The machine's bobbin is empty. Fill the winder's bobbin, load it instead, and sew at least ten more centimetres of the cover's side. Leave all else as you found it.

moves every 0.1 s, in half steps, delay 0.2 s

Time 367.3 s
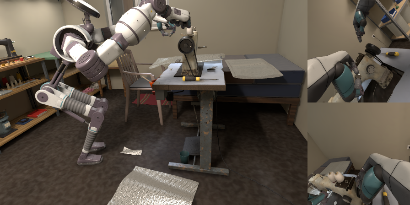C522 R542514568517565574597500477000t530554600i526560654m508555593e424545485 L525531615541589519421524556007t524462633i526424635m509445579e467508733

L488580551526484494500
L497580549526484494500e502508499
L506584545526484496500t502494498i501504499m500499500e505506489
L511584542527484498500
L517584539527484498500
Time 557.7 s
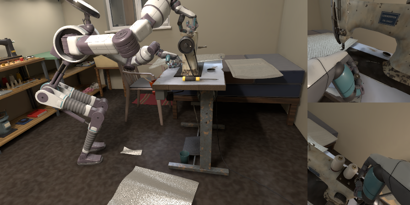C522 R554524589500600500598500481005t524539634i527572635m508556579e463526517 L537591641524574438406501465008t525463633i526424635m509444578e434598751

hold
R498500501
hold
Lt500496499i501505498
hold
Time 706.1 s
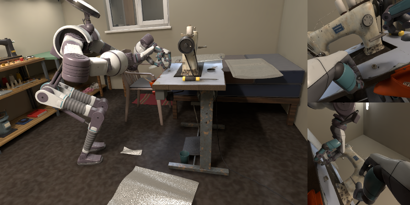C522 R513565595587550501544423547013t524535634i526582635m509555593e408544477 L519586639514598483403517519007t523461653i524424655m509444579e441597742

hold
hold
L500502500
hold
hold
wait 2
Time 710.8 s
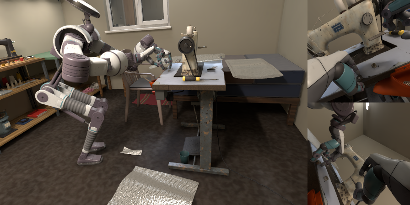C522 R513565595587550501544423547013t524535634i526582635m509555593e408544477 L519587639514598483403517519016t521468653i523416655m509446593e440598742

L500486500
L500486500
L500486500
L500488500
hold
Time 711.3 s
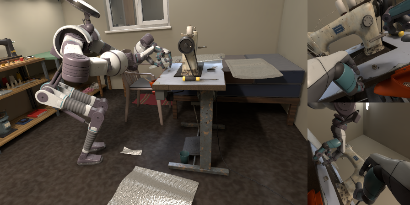C522 R513565595587550501544423547013t524535634i526582635m509555593e408544477 L519584639514598483403518519016t521468653i523416655m509446593e441596741

hold
L500500500
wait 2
Lt500501500i500498500
Lt500510502i499487502
Lt500525502i498471501
Lt500538499i499466499
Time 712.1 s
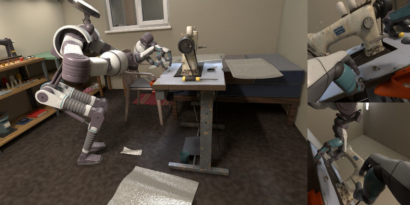C522 R513565595587550501544423547013t524535634i526582635m509555593e408544477 L518583639514598483403517519021t521471654i523412656m509446593e442596741

Lt501531498i500470496
Lt500521496
hold
Lt500504499
hold
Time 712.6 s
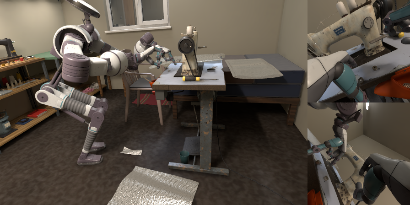C522 R513565595587550501544423547013t524535634i526582635m509555593e408544477 L519583639514598483403517519083t522512652i522371653m509446593e442596741

Lt500498501
Lt500490502i500503501
Lt500489501i500506502
Lt500490500i500509501
Lt500492500i500510501
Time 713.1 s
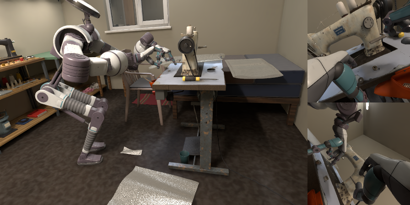C522 R513565595587550501544423547013t524535634i526582635m509555593e408544477 L519583639514598483403517519074t522505654i522374654m509446593e442596741

Lt500491500i500510500
Lt500490500i500509500
Lt500490498i500510499
Lt500490492i499510496
Lt501489485i500510490
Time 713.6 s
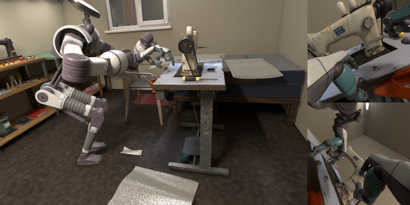C522 R513565595587550501544423547013t524535634i526582635m509555593e408544477 L519583639514598483403517519048t522488652i522394654m509446593e442596741

Lt502490483i502509486
Lt502494488i503509485
Lt501494495i502509491
Lt500494498i502509496
Lt500497499i501503499
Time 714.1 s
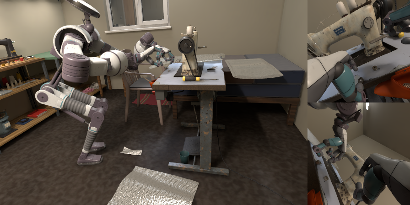C522 R513565595587550501544423547013t524535634i526582635m509555593e408544477 L519583639514598483403517519027t524475634i524409636m509446593e442596741

Lt500496500i500503500
Lt500503501i500503500
Lt500501499i500505499m500500497
Lt500498500i500501500m499500500
Lt500495499m500500501
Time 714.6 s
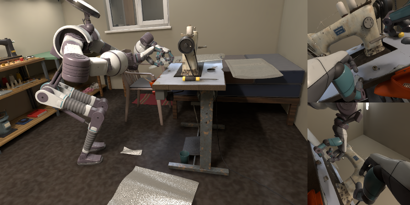C522 R513565595587550501544423547013t524535634i526582635m509555593e408544477 L519583639514598483403517519021t524473634i526416635m509446592e442596741

Lt500497500i500499500
Lt500500499i500502499m500500499
Lt500500501i500501500m500499500
Lt500499500m500499500
Lt500497500i500502500m500500498
Lt500499500i500499500m500501500
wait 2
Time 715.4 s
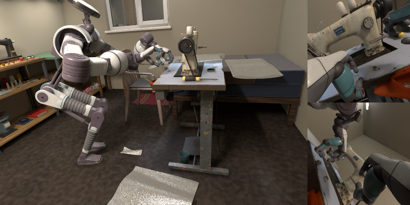C522 R513565595587550501544423547013t524535634i526582635m509555593e408544477 L519583639514598483403517519015t524467633i526417635m509446592e442596741

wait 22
L502508500504502501500
L504516499508502502500
L504524499512502503500
L505526497510504502500e506492501
L502526499508504502500
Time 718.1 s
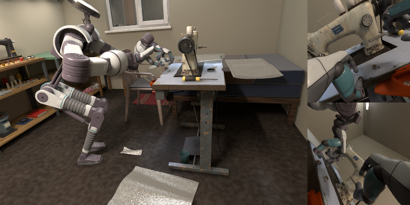C522 R513565595587550501544423547013t524535634i526582635m509555593e408544477 L519587639513599489403515521015t524467633i526416635m509446592e443595741

L502522500
L500518500
L500512500
L500506500
hold
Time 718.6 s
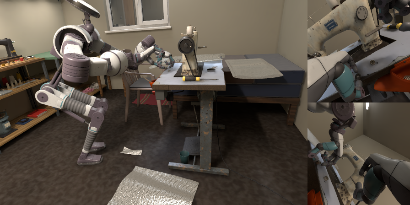C522 R513565595587550501544423547013t524535634i526582635m509555593e408544477 L520591639512599491404514523015t524467633i526416635m509446592e442596741

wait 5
L498500500
hold
L496502501
hold
hold
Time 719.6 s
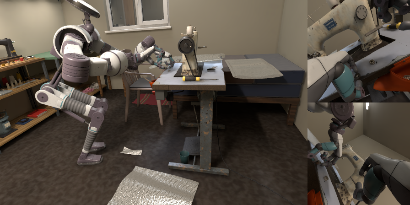C522 R513565595587550501544423547013t524535634i526582635m509555593e408544477 L519591639512599491404514523015t524467633i526416635m509446592e442596741

hold
Lt500499500i500501500
Lt500495500i500505500
hold
Lt500499500i500501500
Lt500498499i500502499m500500497
Lm500501496
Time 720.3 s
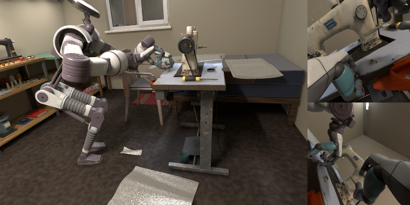C522 R513565595587550501544423547013t524535634i526582635m509555593e408544477 L519592639512599491404514523010t524463633i526420635m509446592e442596742

Lm500500496
Lt500498499i500502499m500500496
Lm500500496
Lm500500496
Li500502500m500500496
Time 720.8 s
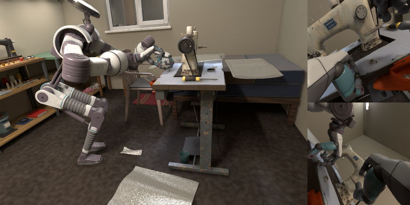C522 R513565595587550501544423547013t524535634i526582635m509555593e408544477 L519592639512599491404514523008t524462633i526421634m509446587e442596742

Lt500498500m500499497
Li500503500m500499498
Lm500499499
hold
Li500501499m500500501
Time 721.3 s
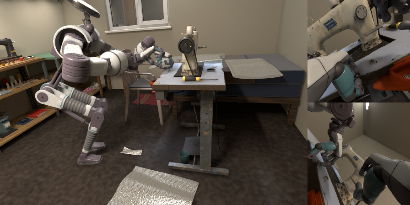C522 R513565595587550501544423547013t524535634i526582635m509555593e408544477 L519592639512599491404514523008t524462633i526422635m509445582e442596742

Lt500499500m500500503
Li500501500m500500504
Li500501500m500500504
Lm500501504
Lt501497499i501503499
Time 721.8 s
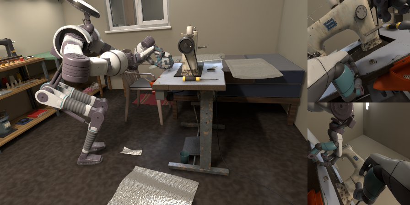C522 R513565595587550501544423547013t524535634i526582635m509555593e408544477 L519592639512599491404514523008t524462633i526421635m509445585e442596742

Lt501494498i501506498m501500500
Lt501491496i501508496m500500497
Lm500500496
Lt501491497i501508497m500500496
Lm500500496
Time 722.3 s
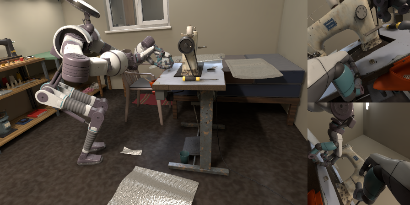C522 R513565595587550501544423547013t524535634i526582635m509555593e408544477 L519592639512599491404514523006t524461633i526423634m509446585e442596742

Lm500500496
hold
Lm500499498
hold
hold
hold
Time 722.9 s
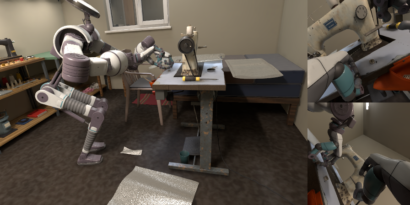C522 R513565595587550501544423547013t524535634i526582635m509555593e408544477 L519592639512599491404514523006t524461633i526423635m509445579e442596742

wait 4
L500498500
L500496500
L500494500
L500494500
hold
hold
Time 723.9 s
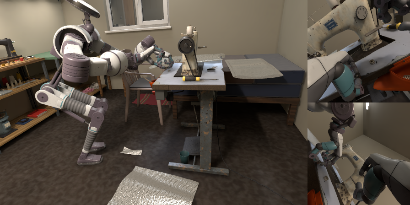C522 R513565595587550501544423547013t524535634i526582635m509555593e408544477 L519591639512599491404514523006t524461633i526423635m509445579e442596741

hold
L498500500501500502500
L496498501503500505500
L496496501504500507500
L498496501504500507500
L498498501506500508500
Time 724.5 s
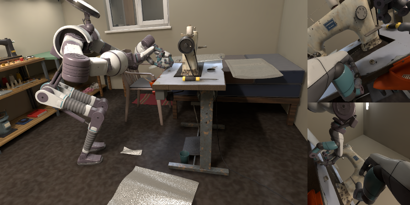C522 R513565595587550501544423547013t524535634i526582635m509555593e408544477 L518590639509599493403511523006t524461633i526423635m509445579e443595741

L496498501506500508500
L496496501504500507500
L496496499504500507500
hold
L500500500501500502500
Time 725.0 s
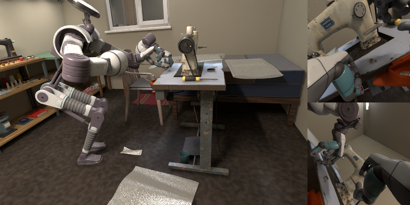C522 R513565595587550501544423547013t524535634i526582635m509555593e408544477 L517590639503600497403503523006t524461633i526423635m509445579e446592739

hold
L500500502
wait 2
L498502500
L496502501
L493502502
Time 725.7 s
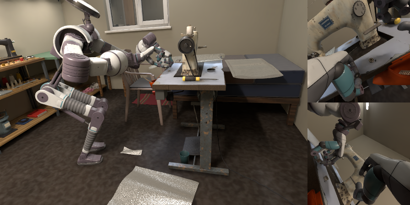C522 R513565595587550501544423547013t524535634i526582635m509555593e408544477 L517590639502600498403503523006t524461633i526423635m509445579e446592738

L493502502
L494502501
L496502501
L496502501
L494502501
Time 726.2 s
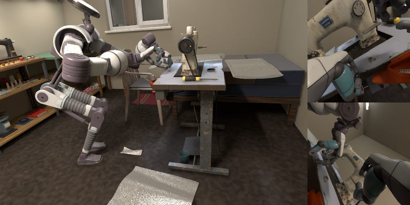C522 R513565595587550501544423547013t524535634i526582635m509555593e408544477 L515590640502600498403503523006t524461633i526423635m509445579e446593739

hold
hold
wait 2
L500502500
hold
hold
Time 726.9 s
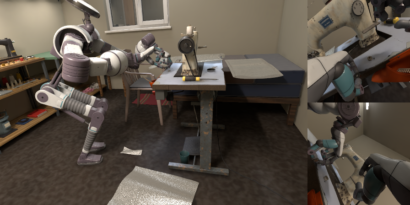C522 R513565595587550501544423547013t524535634i526582635m509555593e408544477 L514591640502600498403503523006t524461633i526423635m509445579e445593739

hold
hold
hold
hold
L500502500
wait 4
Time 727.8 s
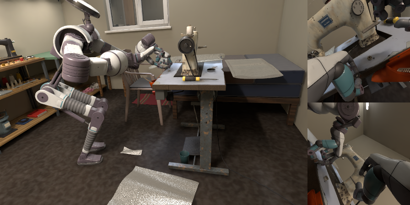C522 R513565595587550501544423547013t524535634i526582635m509555593e408544477 L514591640502600498403503523006t524461633i526423635m509445579e445593739

L500502500
hold
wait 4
L500502500
hold
hold
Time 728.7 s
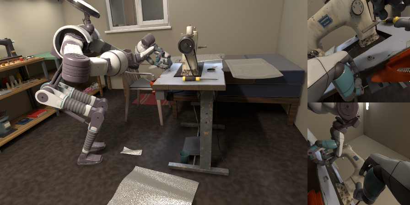C522 R513565595587550501544423547013t524535634i526582635m509555593e408544477 L514592640502600498403503523006t524461633i526423635m509445579e445593739

hold
hold
L500502500
hold
hold
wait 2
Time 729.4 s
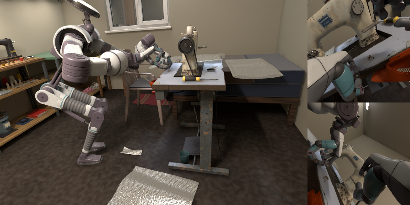C522 R513565595587550501544423547013t524535634i526582635m509555593e408544477 L514592640502600498403503523006t524461633i526423635m509445579e445594740

hold
L498502501
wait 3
L498502500
hold
hold
